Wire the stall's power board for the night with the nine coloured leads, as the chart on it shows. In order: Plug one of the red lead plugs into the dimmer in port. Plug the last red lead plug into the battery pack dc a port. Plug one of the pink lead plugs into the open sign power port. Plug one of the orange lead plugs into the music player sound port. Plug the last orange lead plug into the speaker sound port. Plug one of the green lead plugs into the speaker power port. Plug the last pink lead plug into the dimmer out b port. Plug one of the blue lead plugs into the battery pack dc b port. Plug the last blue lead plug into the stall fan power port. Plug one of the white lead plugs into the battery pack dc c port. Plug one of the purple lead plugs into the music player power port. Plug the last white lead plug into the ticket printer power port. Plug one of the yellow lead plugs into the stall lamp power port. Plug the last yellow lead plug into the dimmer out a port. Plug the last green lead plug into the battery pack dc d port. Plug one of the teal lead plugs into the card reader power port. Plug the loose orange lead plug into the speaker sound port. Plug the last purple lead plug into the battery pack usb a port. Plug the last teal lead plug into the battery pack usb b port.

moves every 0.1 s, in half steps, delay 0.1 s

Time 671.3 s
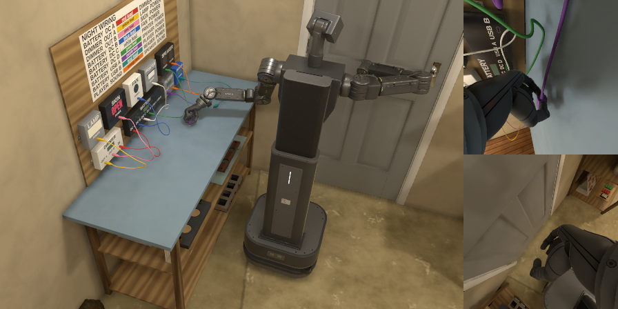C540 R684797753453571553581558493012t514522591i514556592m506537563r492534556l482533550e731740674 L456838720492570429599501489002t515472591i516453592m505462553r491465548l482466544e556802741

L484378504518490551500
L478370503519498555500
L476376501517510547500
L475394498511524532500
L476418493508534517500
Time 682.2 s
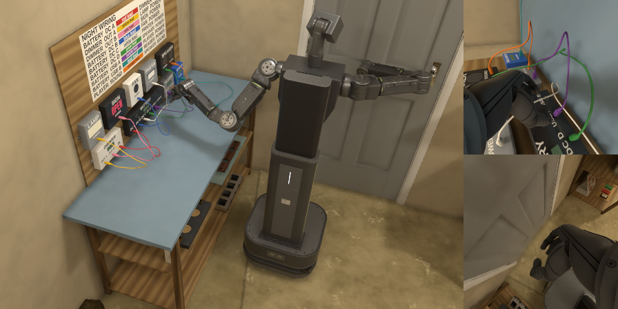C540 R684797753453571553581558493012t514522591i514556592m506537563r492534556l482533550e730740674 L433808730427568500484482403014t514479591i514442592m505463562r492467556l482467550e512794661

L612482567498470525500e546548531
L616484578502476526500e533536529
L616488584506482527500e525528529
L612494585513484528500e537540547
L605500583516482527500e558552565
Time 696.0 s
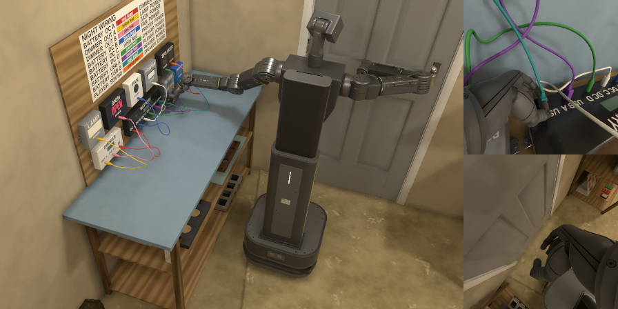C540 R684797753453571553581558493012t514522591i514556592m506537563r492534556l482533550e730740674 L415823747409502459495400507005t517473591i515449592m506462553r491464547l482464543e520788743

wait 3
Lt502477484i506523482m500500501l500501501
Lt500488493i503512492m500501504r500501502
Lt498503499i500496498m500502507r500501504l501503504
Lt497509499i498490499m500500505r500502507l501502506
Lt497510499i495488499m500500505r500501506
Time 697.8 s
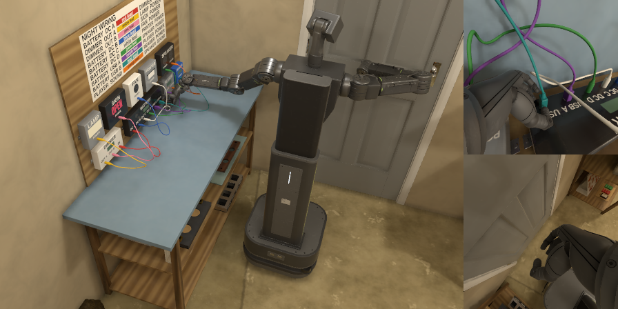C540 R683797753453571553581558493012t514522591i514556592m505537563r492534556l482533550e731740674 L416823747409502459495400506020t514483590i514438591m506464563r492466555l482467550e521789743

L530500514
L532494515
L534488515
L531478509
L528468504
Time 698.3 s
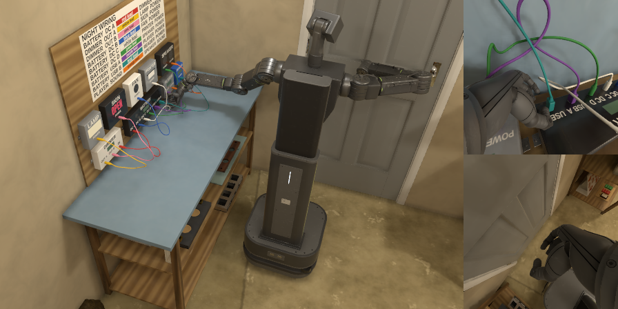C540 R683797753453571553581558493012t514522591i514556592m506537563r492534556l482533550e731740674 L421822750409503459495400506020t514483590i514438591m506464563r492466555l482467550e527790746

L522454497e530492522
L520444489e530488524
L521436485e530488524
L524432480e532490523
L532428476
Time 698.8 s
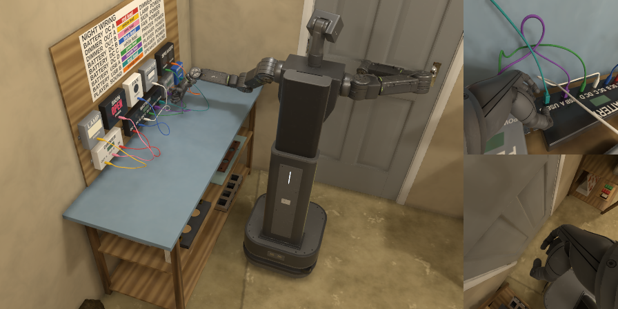C540 R684797753453571553581558493012t514522591i514556592m506537563r492534556l482533550e731740674 L426813750409503459494400506020t514483590i514438591m506464563r492466555l482467550e534789750

L539428475
L546432475
L546440477
L541454480
L529466485
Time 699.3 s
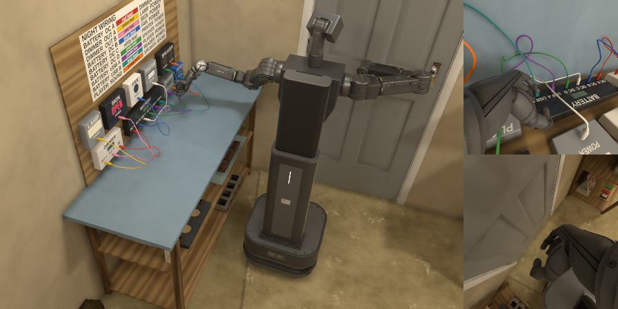C540 R684797753453571553581558493012t514522591i514556592m506537563r492534556l482533550e731740674 L434799745409503459494400506020t514483590i514438591m506464563r492466555l482467550e542788754

L518478490
L509488494
hold
hold
hold
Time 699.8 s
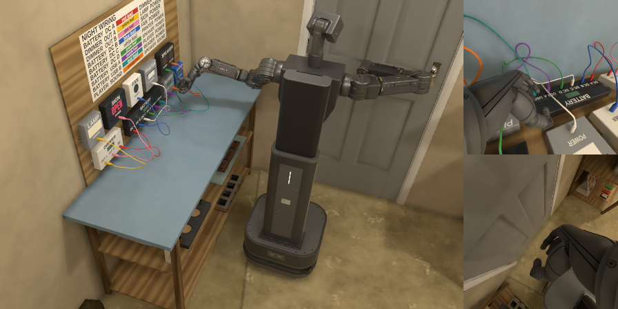C540 R684797753453571553581558493012t514522591i514556592m505537563r492534556l482533550e731740674 L439794743409502459495400506020t514483590i514438591m506464563r492466555l482467550e546787755

L506496492498498500500t500503500i500497500
L514490482496496501500
L526480469490492502500t498506501i499494500
L537472455486488503500t499503500i499497500
L548464442482486504500t499506502i499493503
L555458434481484504500t500502501i500498500
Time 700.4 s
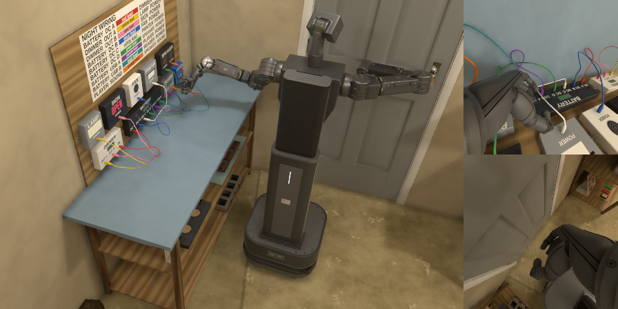C540 R684797753453571553581558493012t514522591i514556592m506537563r492534556l482533550e731740674 L443791738411499454496401511028t513488591i513433591m506464563r492466555l482467550e548788755

L560456429481482504500t500507505i500493505
L560456429481482504500t500504503i500497503
L556458432481482504500t500506506i500494506e533512490
L551462437481484504500e529510491
L538470450484486504500e524504497
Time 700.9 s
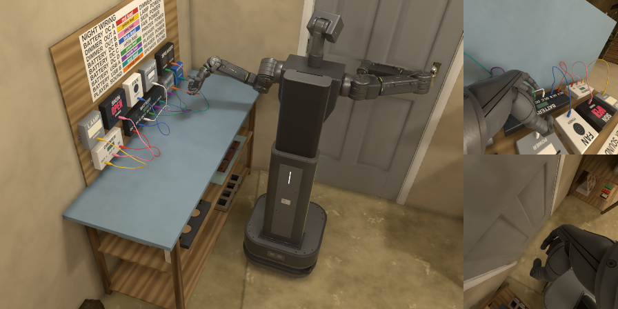C540 R684797753453571553581558493012t514522591i514556592m506537563r492534556l482533550e731740674 L455782723417489446497403525039t513496597i513425598m506464563r492466555l482467550e556792752

L527480465490490502500t500501501e519498502
L514488480494494501500e511494504
hold
hold
hold
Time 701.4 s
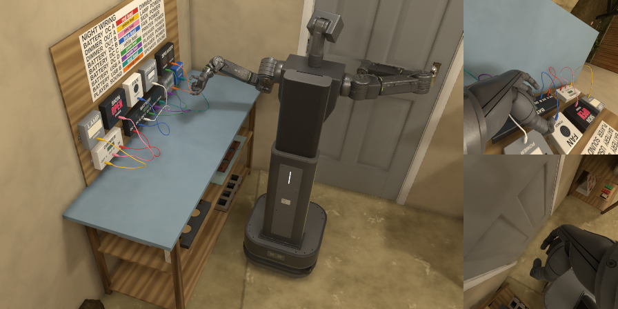C540 R684797753453571553581558493012t514522591i514556592m506537563r492534556l482533550e731740674 L460778718420484442497405530042t513498599i513423599m506464563r492466555l482467550e559792752

hold
hold
hold
hold
hold
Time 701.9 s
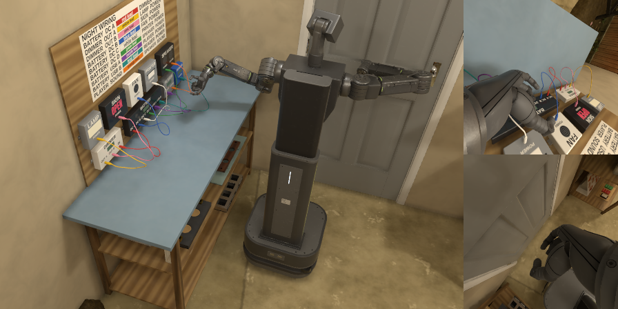C540 R684797753453571553581559493012t514522591i514556592m505537563r492534556l482533550e731740674 L460778718420484442497405530042t513498599i513423599m506464563r492466555l482467550e559791752

hold
hold
hold
hold
hold
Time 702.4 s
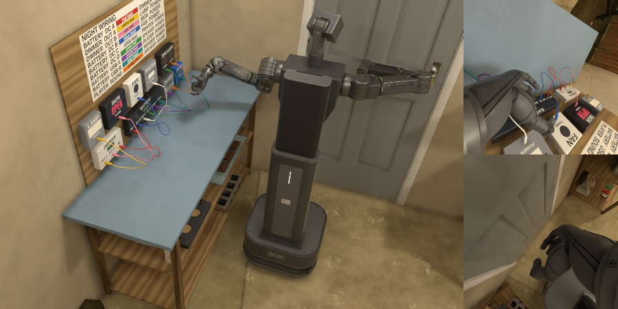C540 R684797753453571553581558493012t514522591i514556592m506537563r492534556l482533550e731740674 L460778718420484442497405530042t513498599i513423599m506464563r492466555l482467550e559791752

done
